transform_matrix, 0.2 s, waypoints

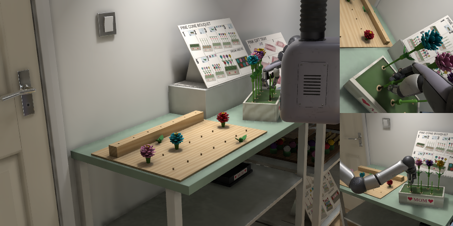R 212 -626 897, 2 0 -100, 100 -5 2, 6, tips 12 30 105, 21 48 106, 5 49 105, -8 35 50. Base. Camera 40 1216 1311, 31 -91 -27, -95 -31 -5
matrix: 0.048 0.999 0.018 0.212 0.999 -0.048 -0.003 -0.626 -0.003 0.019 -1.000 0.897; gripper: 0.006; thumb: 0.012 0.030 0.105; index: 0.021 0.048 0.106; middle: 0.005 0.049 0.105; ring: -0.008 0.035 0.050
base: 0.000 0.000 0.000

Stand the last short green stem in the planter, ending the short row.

matrix: 0.048 0.999 0.018 0.211 0.999 -0.048 -0.004 -0.626 -0.003 0.018 -1.000 0.872; gripper: 0.000; thumb: 0.014 0.037 0.103; index: 0.019 0.043 0.104; middle: 0.005 0.046 0.104
